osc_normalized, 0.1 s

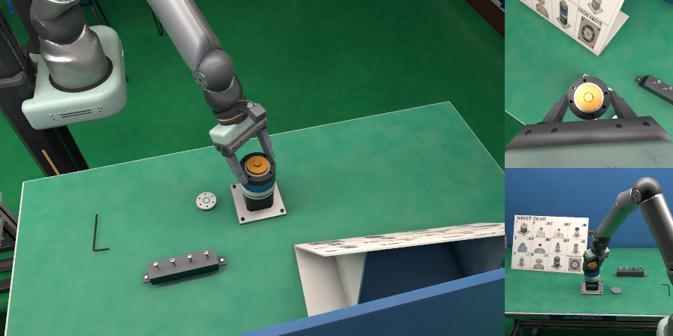R 411 -434 133, 26 -36 -90, -81 -59 0, 77. Camera 291 -962 827, 13 60 -79, 97 -23 -2

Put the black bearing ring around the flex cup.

[0.001, 0.005, 0.000, 0.000, 0.000, 0.000, -0.21]
